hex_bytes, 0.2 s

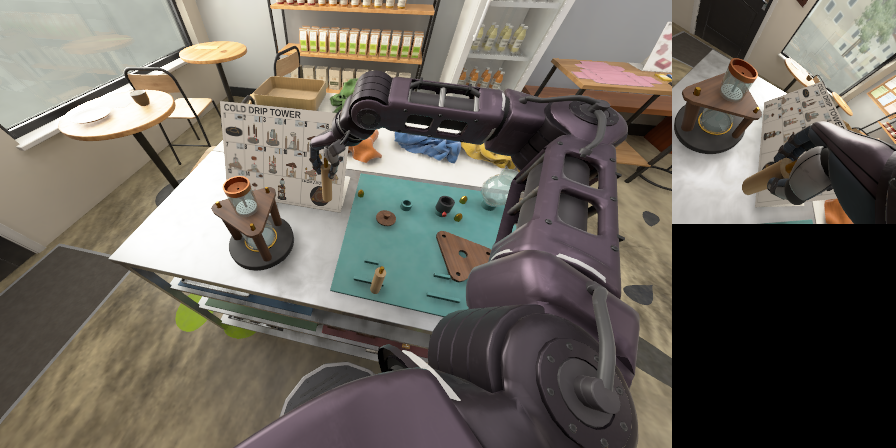R -24 330 416, 1 100 1, -76 0 65, 18, tips 13 24 104, 20 53 105, 5 55 105, -8 35 47, -18 35 43. Base. Head -28 52. Camera 1396, 0 78 62, 100 0 0

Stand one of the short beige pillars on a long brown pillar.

A2D88677A8027FD753F69800800800800800800800800800800800800800800800800800800800800
